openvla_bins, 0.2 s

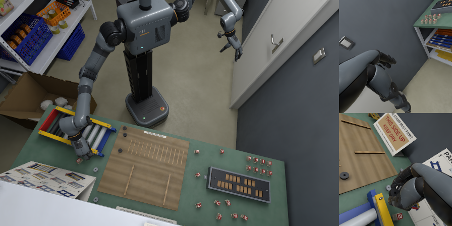R -461 222 997, -8 42 90, 36 86 -37, 19, tips 17 28 123, 25 63 125, 6 64 124, -14 43 57. L 407 -397 1176, -9 43 90, -85 -51 16, 96, tips 17 13 122, 29 -106 123, 6 -107 125, -18 -107 121. Base. Camera 1178, 9 -43 -90

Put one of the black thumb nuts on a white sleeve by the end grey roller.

129 128 128 128 128 128 11 128 128 128 128 128 128 128 128 128 128 128 128 128 128 128 128 128 128 255 128 128 128 128 128 128 128 128 128 128 128 128 129 128 129
